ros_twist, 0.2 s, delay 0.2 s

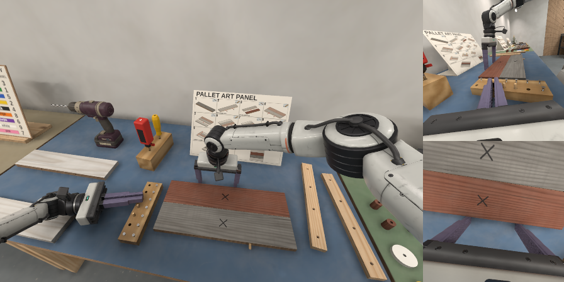R 562 -25 15, 14 -3 -99, 13 99 -1, 128. L 482 253 43, 22 -97 -14, -98 -22 0, 6. Base. Head 0 40. Camera 155 0 576, 77 0 -64, 0 -100 0

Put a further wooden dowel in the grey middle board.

right_twist: {linear: {x: 0.000, y: 0.000, z: 0.000}, angular: {x: 0.00, y: 0.00, z: 0.00}}
right_gripper: {position: 0.128}
left_twist: {linear: {x: 0.000, y: -0.003, z: 0.107}, angular: {x: 0.03, y: -0.04, z: -0.05}}
left_gripper: {position: 0.000}
cmd_vel: {linear: {x: 0.000, y: 0.000}, angular: {z: 0.00}}
head: {pan: 0.00, tilt: 0.00}
